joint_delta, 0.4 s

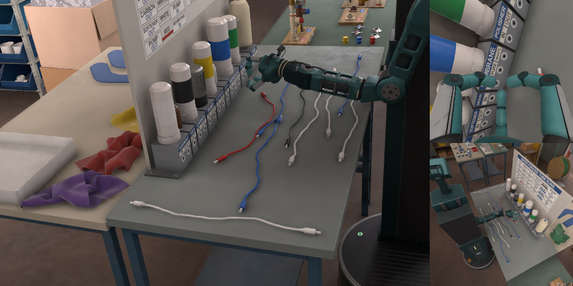R joints 95 10 89 -93 -18 -88, -45 -574 80, -33 -80 -50, 22 45 -87, 21, tips 0 -19 137, 16 9 136, -16 9 136. Torso joints 660. Base. Camera 1620 -41 850, -80 -33 -50, -32 94 -12

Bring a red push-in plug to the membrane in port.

R414551496678244307501t500500500i500500501m500500500 B500500500
